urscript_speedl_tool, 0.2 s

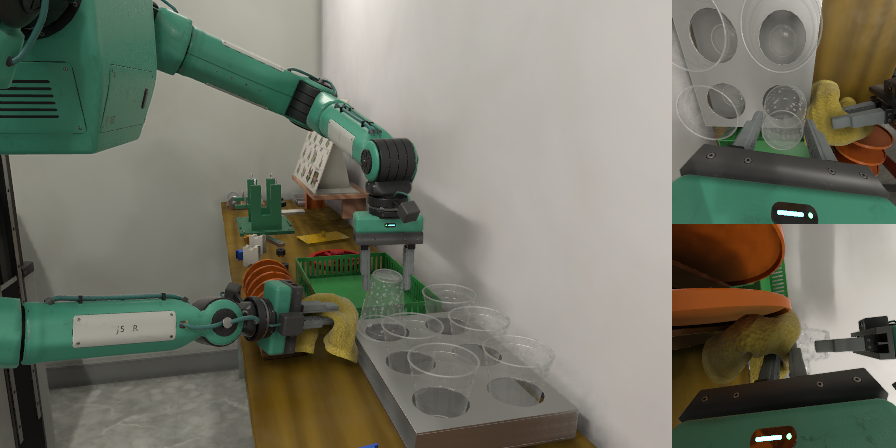R -11 366 861, 82 17 55, 14 -99 10, 12. L 87 312 867, 1 100 0, -100 1 -8, 59. Base. Camera 452, 0 23 97, 100 0 0

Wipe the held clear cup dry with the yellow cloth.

speedl(in_tool([-0.025, 0.007, 0.030, 0.00, 0.00, 0.00]), a=5) # right
rq_move(238) # right
speedl(in_tool([0.001, -0.004, -0.002, 0.00, 0.00, 0.00]), a=5) # left
rq_move(125) # left
set_base([0.000, 0.000, 0.00])
